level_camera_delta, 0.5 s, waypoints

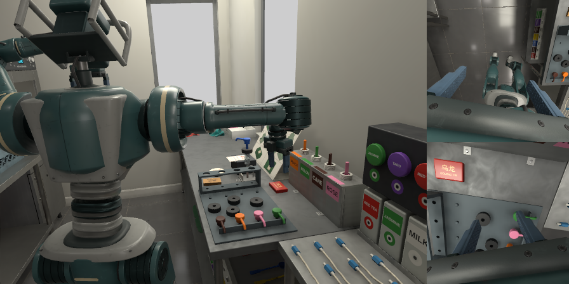R 236 409 1014, 6 100 4, 53 0 -85, 65. L -458 108 1041, 0 100 0, 100 0 -8, 110. Base. Camera 595, -1 28 96, 100 5 0

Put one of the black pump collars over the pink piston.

R314573500497524506500 L500500500 B500500500
